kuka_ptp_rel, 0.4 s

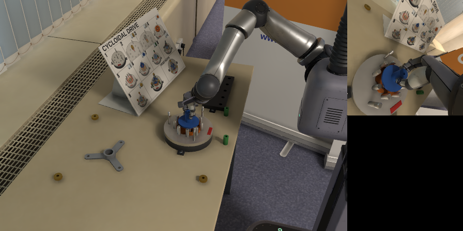R joints 124 6 54 100 93 83 -41, 482 0 100, 3 -1 -100, 57 -82 2, 18, tips 13 24 104, 20 56 105, 5 54 105, -8 36 47. Torso joints 755. Base. Camera 239 1022 903, 22 -76 -61, -96 -28 0

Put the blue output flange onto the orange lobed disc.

PTP_REL {A1 -0.30, A2 -0.17, A3 -0.20, A4 0.06, A5 -0.22, A6 -0.22, A7 0.36}
GRIP(3.3)
SET_thumb({thumb_x 0.0, thumb_y -3.3, thumb_z 1.3})
SET_index({index_x 0.9, index_y 0.5, index_z -0.6})
